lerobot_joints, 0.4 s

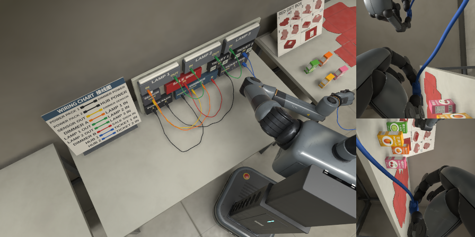R joints 26 89 -59 128 -27 -33 53, 560 -229 178, 75 -30 -59, 51 83 22, 3, tips 16 35 107, 25 63 109, 6 45 64, -14 43 57. L joints 45 44 -74 120 -15 -59 26, 550 -28 174, 79 18 -58, -36 91 -21, 4, tips 16 -32 107, 25 -60 109, 6 -45 63, -14 -43 57. Torso joints 641. Base. Camera -451 334 1279, 37 23 -90, 53 -85 0
{"right_j1.pos": 26.2, "right_j2.pos": 88.6, "right_j3.pos": -59.1, "right_j4.pos": 127.9, "right_j5.pos": -26.6, "right_j6.pos": -33.3, "right_j7.pos": 53.1, "right_grip.pos": 3, "right_thumb_x.pos": 16.4, "right_thumb_y.pos": 35.1, "right_thumb_z.pos": 107.4, "right_index_x.pos": 25.4, "right_index_y.pos": 63.3, "right_index_z.pos": 108.9, "right_middle_x.pos": 5.6, "right_middle_y.pos": 45.0, "right_middle_z.pos": 63.6, "right_ring_x.pos": -13.6, "right_ring_y.pos": 42.9, "right_ring_z.pos": 56.7, "left_j1.pos": 45.2, "left_j2.pos": 43.6, "left_j3.pos": -74.0, "left_j4.pos": 120.4, "left_j5.pos": -15.4, "left_j6.pos": -59.0, "left_j7.pos": 26.1, "left_grip.pos": 4, "left_thumb_x.pos": 16.4, "left_thumb_y.pos": -32.1, "left_thumb_z.pos": 107.5, "left_index_x.pos": 25.1, "left_index_y.pos": -59.8, "left_index_z.pos": 109.5, "left_middle_x.pos": 5.6, "left_middle_y.pos": -45.1, "left_middle_z.pos": 63.2, "left_ring_x.pos": -13.6, "left_ring_y.pos": -42.8, "left_ring_z.pos": 56.7, "t1.pos": 641.3, "forward.pos": 0.0, "left.pos": 0.0, "turn_left.pos": 0.0}

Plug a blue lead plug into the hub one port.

{"right_j1.pos": 26.4, "right_j2.pos": 88.5, "right_j3.pos": -59.2, "right_j4.pos": 128.1, "right_j5.pos": -26.4, "right_j6.pos": -33.5, "right_j7.pos": 52.8, "right_grip.pos": 0, "right_thumb_x.pos": 21.6, "right_thumb_y.pos": 57.1, "right_thumb_z.pos": 94.2, "right_index_x.pos": 23.5, "right_index_y.pos": 42.1, "right_index_z.pos": 95.0, "right_middle_x.pos": 5.6, "right_middle_y.pos": 45.0, "right_middle_z.pos": 63.6, "right_ring_x.pos": -13.5, "right_ring_y.pos": 43.0, "right_ring_z.pos": 56.7, "left_j1.pos": 45.1, "left_j2.pos": 43.7, "left_j3.pos": -73.9, "left_j4.pos": 120.5, "left_j5.pos": -15.5, "left_j6.pos": -58.9, "left_j7.pos": 26.2, "left_grip.pos": 0, "left_thumb_x.pos": 22.6, "left_thumb_y.pos": -56.1, "left_thumb_z.pos": 93.5, "left_index_x.pos": 23.1, "left_index_y.pos": -36.9, "left_index_z.pos": 91.5, "left_middle_x.pos": 5.6, "left_middle_y.pos": -45.1, "left_middle_z.pos": 63.3, "left_ring_x.pos": -13.6, "left_ring_y.pos": -42.8, "left_ring_z.pos": 56.8, "t1.pos": 641.3, "forward.pos": -4.4, "left.pos": -0.1, "turn_left.pos": 3.7}
